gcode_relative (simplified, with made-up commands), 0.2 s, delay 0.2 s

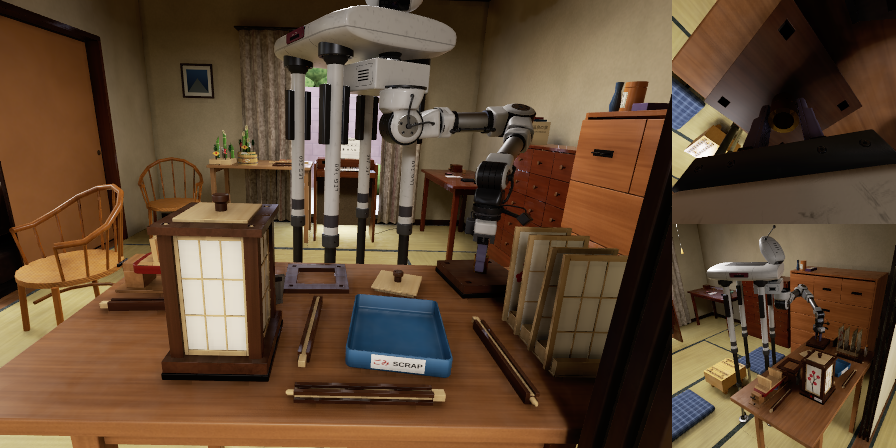R 541 37 53, 0 0 -100, 60 -80 0, 36. Base. Camera 1080 -710 386, -83 49 -27, 50 86 3

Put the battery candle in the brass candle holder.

G91 G1 X0.2 Y-0.1 Z0.5 A0.0 B0.0 C0.0 S54.4
